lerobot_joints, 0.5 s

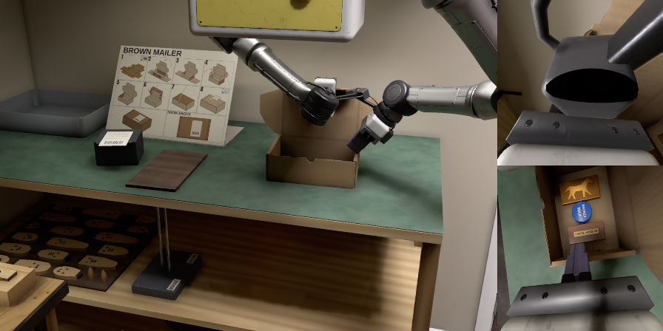R joints 16 42 -57 105 68 -52 -54, 344 -123 939, -2 62 -78, 100 4 0, 0. L joints 58 2 -126 98 -26 -115 29, 417 -34 1061, 100 4 -3, -3 0 -100, 31. Torso joints 741. Base. Camera -1067 -268 1468, 88 27 -39, 29 -96 -1
{"right_j1.pos": 16.5, "right_j2.pos": 42.4, "right_j3.pos": -57.4, "right_j4.pos": 104.9, "right_j5.pos": 67.5, "right_j6.pos": -51.5, "right_j7.pos": -53.6, "right_grip.pos": 0, "left_j1.pos": 58.1, "left_j2.pos": 2.4, "left_j3.pos": -125.6, "left_j4.pos": 98.4, "left_j5.pos": -26.3, "left_j6.pos": -114.7, "left_j7.pos": 29.3, "left_grip.pos": 33, "t1.pos": 741.4, "forward.pos": 0.0, "left.pos": 0.0, "turn_left.pos": 0.0}

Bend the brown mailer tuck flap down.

{"right_j1.pos": 16.2, "right_j2.pos": 42.0, "right_j3.pos": -57.7, "right_j4.pos": 104.1, "right_j5.pos": 67.0, "right_j6.pos": -51.3, "right_j7.pos": -53.8, "right_grip.pos": 0, "left_j1.pos": 56.1, "left_j2.pos": 5.0, "left_j3.pos": -120.4, "left_j4.pos": 104.9, "left_j5.pos": -24.6, "left_j6.pos": -113.9, "left_j7.pos": 24.1, "left_grip.pos": 53, "t1.pos": 739.6, "forward.pos": 0.0, "left.pos": 0.0, "turn_left.pos": 0.0}
